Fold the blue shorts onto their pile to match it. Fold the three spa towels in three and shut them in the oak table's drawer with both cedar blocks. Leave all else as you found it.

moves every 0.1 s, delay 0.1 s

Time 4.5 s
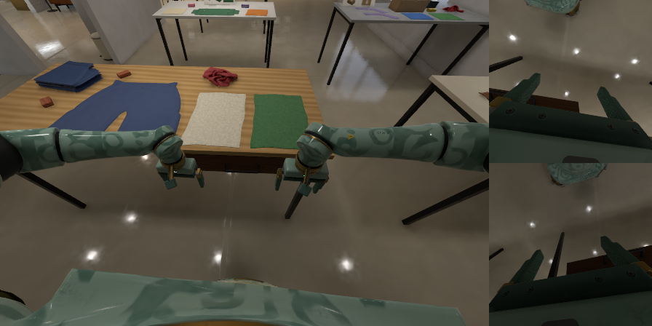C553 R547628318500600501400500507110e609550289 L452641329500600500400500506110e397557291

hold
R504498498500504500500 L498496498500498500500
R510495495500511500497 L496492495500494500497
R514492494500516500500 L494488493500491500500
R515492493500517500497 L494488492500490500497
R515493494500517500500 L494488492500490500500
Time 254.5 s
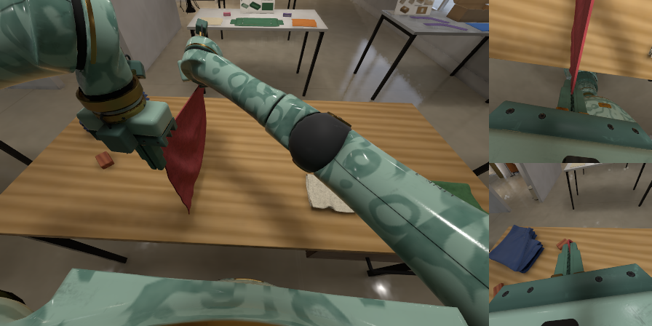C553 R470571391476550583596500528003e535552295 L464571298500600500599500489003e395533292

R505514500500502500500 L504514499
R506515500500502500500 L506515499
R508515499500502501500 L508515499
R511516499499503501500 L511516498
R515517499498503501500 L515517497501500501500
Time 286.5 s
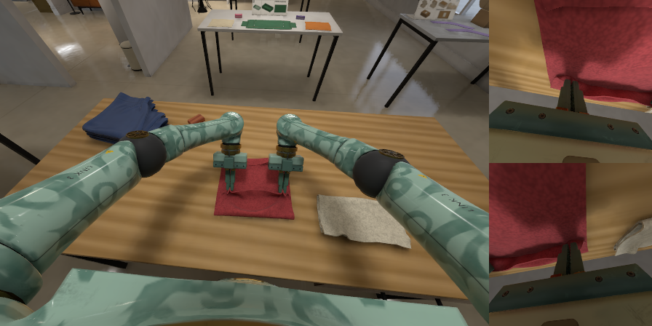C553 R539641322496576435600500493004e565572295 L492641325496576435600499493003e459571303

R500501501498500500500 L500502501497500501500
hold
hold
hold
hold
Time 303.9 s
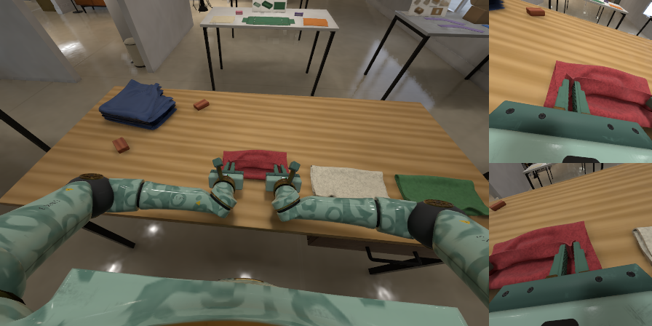C553 R538638348504542591600500496016e600587276 L491638350505542591600500495016e423588289

R500501496500500499509 L499500497500499500509
R502500495499500499500 L497501496499499500500
R503500493498500500510 L496501494498500500510
R503500492497500501500 L496500493498500500500
R502500491497500500500 L496500492497500500500
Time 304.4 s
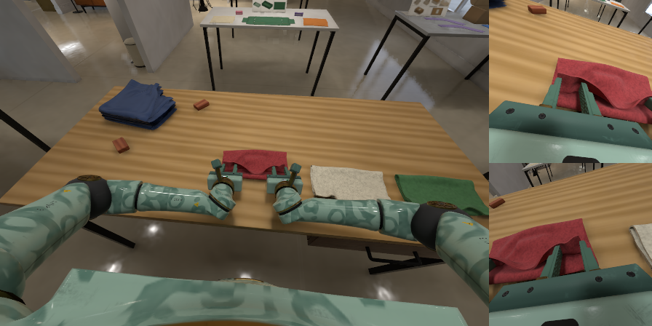C553 R539639345504545589600500496035e601587275 L490638347504544590600500496035e421588288

R501500491496500500500 L497500491496500500500
R500500490495500500503 L497499491495500500503
R500499490494500500500 L497499490494500500500
R499499490494500500503 L498499490494500501503
R499497490494500500500 L499497490494500501500
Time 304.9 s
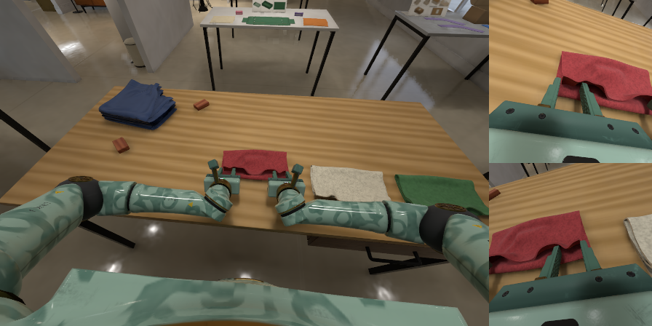C553 R539639340504553585600500496041e603587274 L488638342504553585600500495041e418587287

R500495489494500501500 L498495489493500500500
R501491487493500501500 L496492488493500500500e493493502
R502488486492501500500 L496489488492500501500
R503487485492501500500 L496487488492500501500
R503488485492501501500 L495487488492500500500
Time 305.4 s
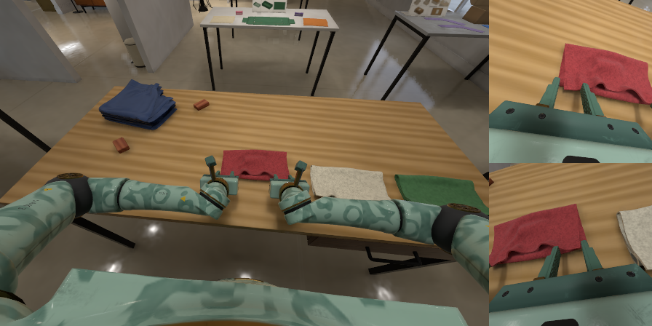C553 R540634333504564577600500495041e607585273 L487634336504564577600500495041e414584288

R504490487495505506500e507497497 L494489490494500500500
R505492489499510510503 L494492494
R505495490500512512500 L494496495498500500500
R505497491500513512500 L494497496498500500500
R504498491500513512500 L494497496498500501500
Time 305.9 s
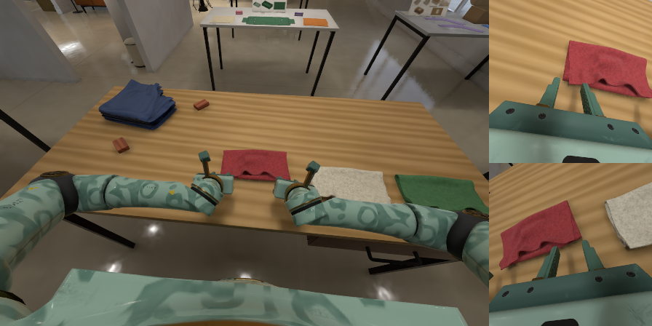C553 R543630327504568573596516479044e610586269 L483630332504569572600499495041e410582287

R504498490501512513500 L494498496498500501500
R505497490501512513500 L494498496498501500500
R505497491500513512500 L494498496
R504498491500513512500 L493498496498500500500
R504498491500512512500 L494498497498500500500
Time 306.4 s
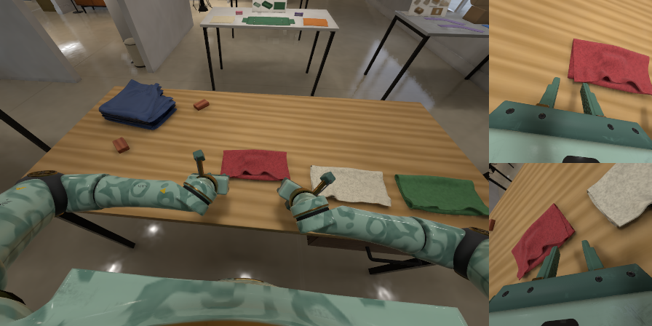C553 R545629322505569572582538458044e612590262 L480629330504572570600500494041e407580286

R505497491501512512500 L494498497498500500500
R505497490501513512500 L494498496498500500500
R504498490500513512500 L494497496498500500500
R504498491500512513500 L493497496498500501500
R505498491500512512500 L494498496
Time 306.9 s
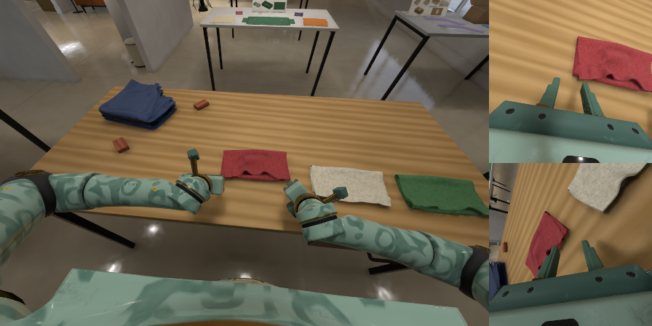C553 R548628317506570571560555442044e613594255 L477628328504574567600500494041e403578285

R505498490500512512503e503503489 L494498497498500500500
R504497490501512512500e503503489 L494498496
R504497491501513512500 L494498496498501500500
R505498491500513512500 L494498496498501500500
R504497491500512513500 L494498497498500500500
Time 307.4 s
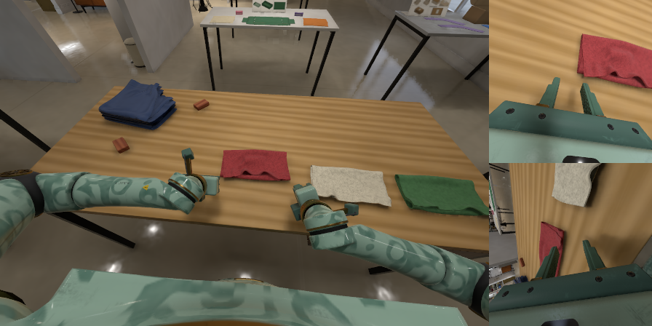C553 R550627312506571570530566431047e615596248 L474627326505576564600500493041e400576284

R504498491500512512500 L494498496498500500500
R504498491500512512500 L494498496498500500500
R504497491501513512500 L493498496498500501500
R504497491501512511500 L494498497498500501500
R503499494500507507500 L497498498
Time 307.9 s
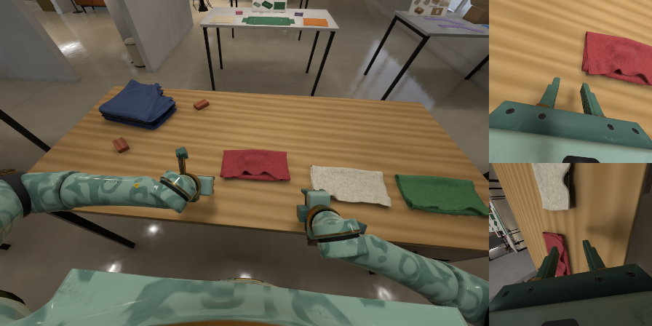C553 R552626307505572569502570428047e615597242 L471626324504578562600500493041e398574283

L499499499
hold
R500500500500500500500
hold
B499497500
B497493500
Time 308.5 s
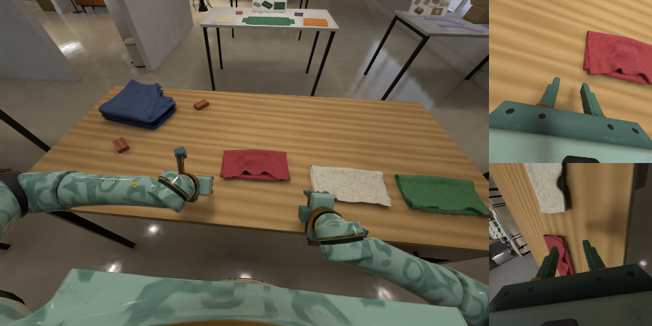C553 R553626306505572569495569428047e616598240 L470626324504579561600500494041e397574282

B495488500
B493483499
R500499499 B491478499
B489473499
B487468499
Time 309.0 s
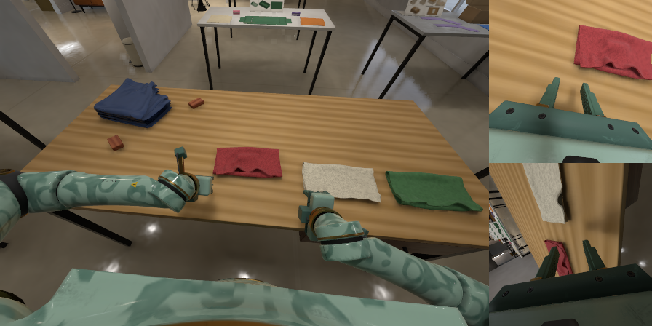C553 R553625306505572569496569428047e616598240 L470626324504579561600500494041e397574282

B486465499
B485462499
B484459499
B482456499
B481454498
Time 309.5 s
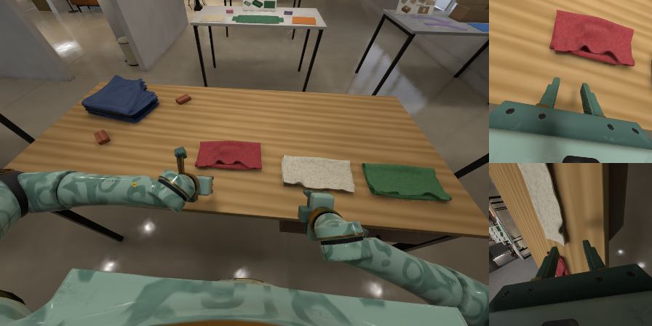C553 R553625306505572569496569428047e616598240 L470626324504579561600500494041e397574282

B481453498
B481452499
B481452499
B481452498
B481454498
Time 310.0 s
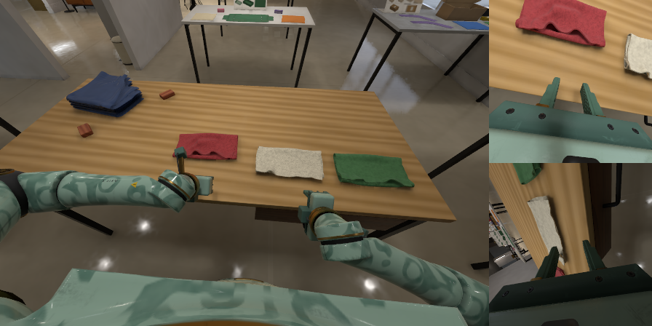C553 R553625306505572569496569428047e615598240 L470626324504579561600500494041e397574282

B482455499
B482457499
B484460499
B485463499
B486467499
